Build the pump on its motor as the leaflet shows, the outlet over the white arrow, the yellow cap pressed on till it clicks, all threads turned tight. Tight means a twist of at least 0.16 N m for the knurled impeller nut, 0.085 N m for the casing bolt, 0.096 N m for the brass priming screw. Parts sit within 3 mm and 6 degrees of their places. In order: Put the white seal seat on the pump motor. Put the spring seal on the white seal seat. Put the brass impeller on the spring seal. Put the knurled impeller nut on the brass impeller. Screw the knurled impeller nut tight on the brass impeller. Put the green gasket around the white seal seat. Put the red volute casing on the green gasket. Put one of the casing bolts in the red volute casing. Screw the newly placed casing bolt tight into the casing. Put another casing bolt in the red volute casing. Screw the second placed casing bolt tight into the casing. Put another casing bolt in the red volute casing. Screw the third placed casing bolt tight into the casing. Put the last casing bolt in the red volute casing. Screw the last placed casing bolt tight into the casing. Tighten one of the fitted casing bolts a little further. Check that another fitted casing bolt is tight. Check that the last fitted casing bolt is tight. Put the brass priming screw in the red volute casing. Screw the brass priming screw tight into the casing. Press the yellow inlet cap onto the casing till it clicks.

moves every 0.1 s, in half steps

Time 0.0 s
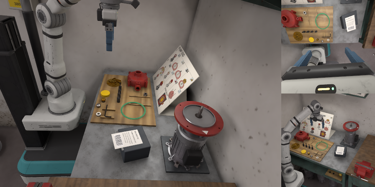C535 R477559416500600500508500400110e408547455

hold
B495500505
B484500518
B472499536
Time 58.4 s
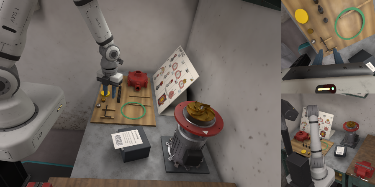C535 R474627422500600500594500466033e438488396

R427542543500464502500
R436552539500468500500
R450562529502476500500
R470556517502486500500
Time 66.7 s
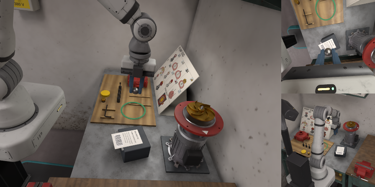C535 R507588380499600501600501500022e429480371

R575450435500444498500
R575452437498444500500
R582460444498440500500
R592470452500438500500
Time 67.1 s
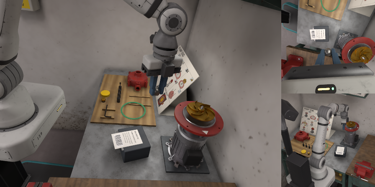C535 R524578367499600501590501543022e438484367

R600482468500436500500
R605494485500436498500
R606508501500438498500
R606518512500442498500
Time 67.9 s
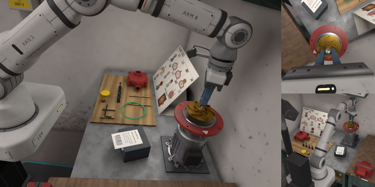C535 R564583367499600500533500594022e473509367

R509516504
hold
R500500500
hold
R500500500
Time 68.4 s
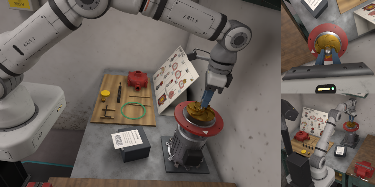C535 R565584367499600501532500595022e474511367

R500508498
R500514498
R500516498
R500516500
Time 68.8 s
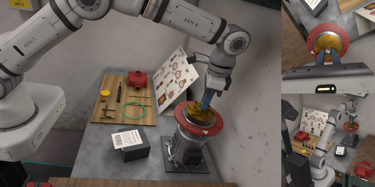C535 R565587367499600501532500595022e475511367

hold
R500508500
hold
hold
R502502500500548500500
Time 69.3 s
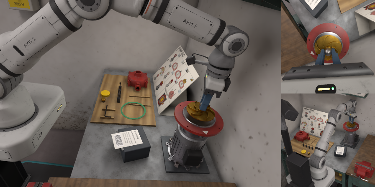C535 R565588367499600501536500593022e475512367

R502502500500594500500
R502502500500612500500
R502502500500614500500
R502502500500614500500
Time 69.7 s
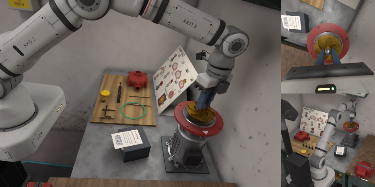C535 R565588367499600501593500537022e475512366

R502502500500614500500
R502502500500614500500
R504502501500614500500
R504502501500614500500
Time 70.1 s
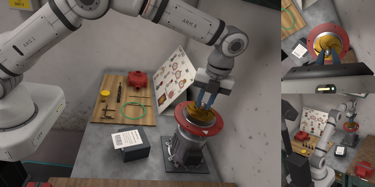C535 R565588367500600501589501455022e475511366

R504502501500614500500
R504502501500614500500
R504502501500614500500
R504502501500614500500
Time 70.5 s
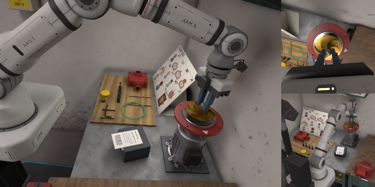C535 R565588367500600500525500403022e475511367

R504502499500614500500
R504502499500614500500
R504502499500616500500
R504502499500616500500
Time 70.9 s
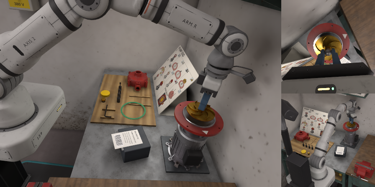C535 R565588367499600501443500418022e475511367

R504502499500614500500
R505502497500614500500
R505502497500614500500
R505502497500614500500
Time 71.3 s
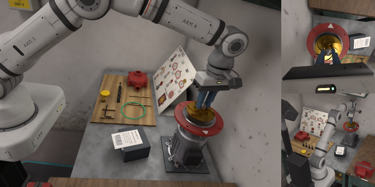C535 R565588367499600501401499488022e475512367

R503502496498614500500
R503502496498614500500
R503502496500614500500
R503502496500614500500
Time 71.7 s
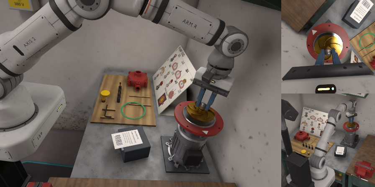C535 R565588367500600501425499566022e475511367

R503504496500606502510
R502502498500568502508
R502502498500526500500
R498500500
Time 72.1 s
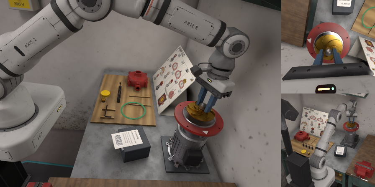C535 R565588367499600501458499591030e475512366

hold
hold
hold
hold
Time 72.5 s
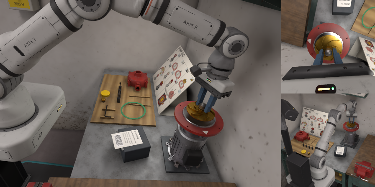C535 R565588367499600501458499591030e475512366

R500500500500454500500
R500500500500408500500
R500500500500392500500
R500498500500390500500
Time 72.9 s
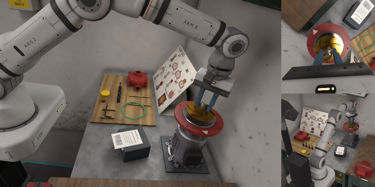C535 R565588367499600501412499547030e475512366

R500500500500390500500
R500500500500390500500
R498500500500390500500
R498498500502390500500
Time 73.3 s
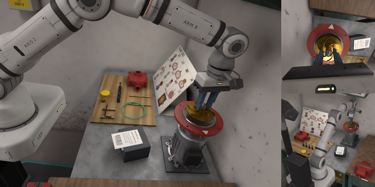C535 R565588367499600500406499466030e475512367

R500498500502390500500
R500500500500390500500
R500500502500390500500
R500500502500390500500
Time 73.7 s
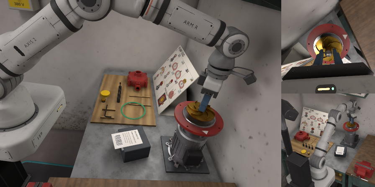C535 R565588367499600501461500408030e475512367

R500500500500390500500
R498500500500390500500
R498500500500390500500
R500498500500390500500
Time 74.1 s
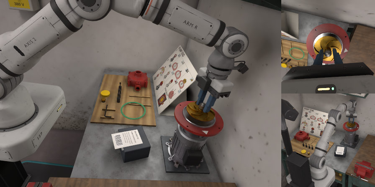C535 R565588367499600500542501409030e475512367

R500498500502390500500
R500500500502390500500
R500500498500390498500
R500500500500390498500
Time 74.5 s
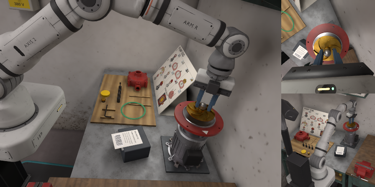C535 R565588367499600501595501470030e475512366

R498498500500390500500
R500500500500390500500
R500500500500390500500
R500500500500390500500
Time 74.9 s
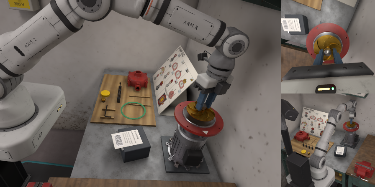C535 R565588367499600500587501550030e475512367

R500498500500390498500
R500500500500398498470
R498500500500436500500
hold
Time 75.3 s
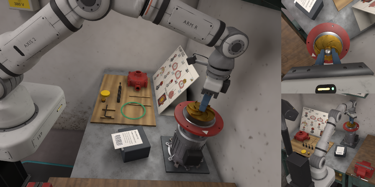C535 R565588367499600500544500590022e475512367

hold
R500498500500500500500
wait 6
R500496500500546500500
R500498500500592500500
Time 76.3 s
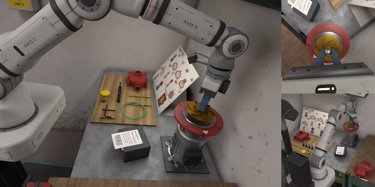C535 R565588367499600500563500577022e475512367

R500498500500608500500
R500498502500610500500
R502498502500612500500
R502498502500612500500
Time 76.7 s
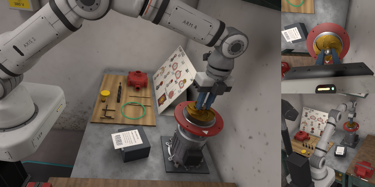C535 R565588367500600501600500506022e475512366

R502498502500610500500
R504498503500610500500
R504498503500612500500
R504498503500612500500
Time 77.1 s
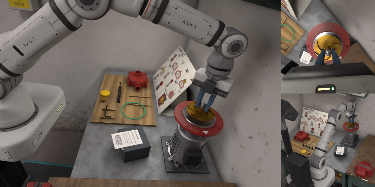C535 R564589367499600500572501430022e475511367

R506498501500610500500
R506498501500610500500
R506498501500612500500
R506498499500612498500
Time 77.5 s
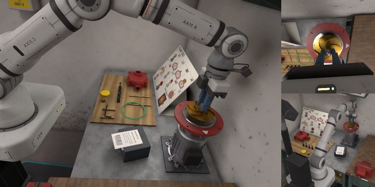C535 R564589367498600501497501400022e475512367

R506498499498612498500
R507498497498610498500
R507498497498610498500
R507498497498612498500
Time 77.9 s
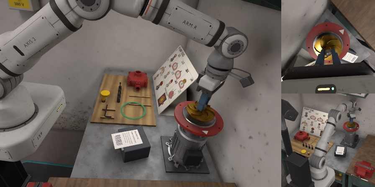C535 R564589368499600501424500435022e475512367

R507498497498612500500
R505498495498610500500
R505498495498610500500
R503498494498612500500
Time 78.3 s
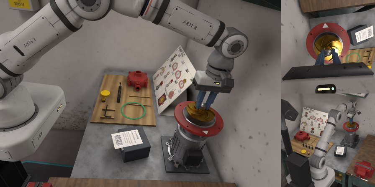C535 R565589368499600501401499511022e475512367

R503498494498612500500
R503498494498612500500
R501498496498612502500
R501498496498602502510
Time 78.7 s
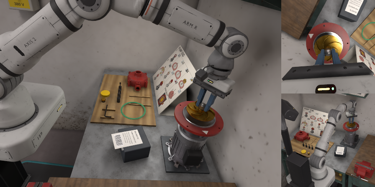C535 R565589367499600501441499581022e475512367

R501498496498564500508
R501498496500524500500
hold
hold
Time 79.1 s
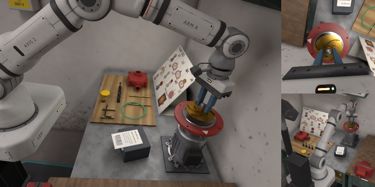C535 R565588367499600501458499591030e475512366

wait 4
R498500502
hold
hold
hold
